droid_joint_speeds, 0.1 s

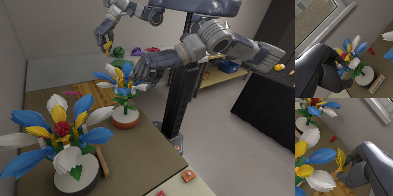R joints 23 104 -86 97 73 -72 64, 509 2 400, -1 2 -100, 96 27 0, 3, tips 15 34 124, 16 58 125, 6 45 64, -10 41 57, -21 41 52. L joints 87 83 -77 92 107 -51 -28, 523 379 405, 31 -15 -94, -84 41 -35, 19, tips 15 -23 125, 15 -71 126, 7 -44 75, -10 -40 66, -21 -39 59. Torso joints 717. Base. Camera 737 711 625, -48 -67 -57, -84 53 9

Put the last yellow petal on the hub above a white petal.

[-0.06, -0.09, 0.10, 0.04, 0.16, 0.21, -0.53, 1.00, 0.000, 0.000, 0.000, 0.000, 0.000, 0.000, 0.000, 0.000, 0.000, 0.000, 0.000, 0.000, 0.000, 0.000, 0.000, 0.01, -0.04, -0.03, 0.01, -0.02, 0.02, -0.02, 0.81, 0.000, 0.000, 0.000, 0.000, 0.000, 0.000, 0.000, 0.000, 0.000, 0.000, 0.000, 0.000, 0.000, 0.000, 0.000, 0.018, 0.000, 0.000, 0.00]
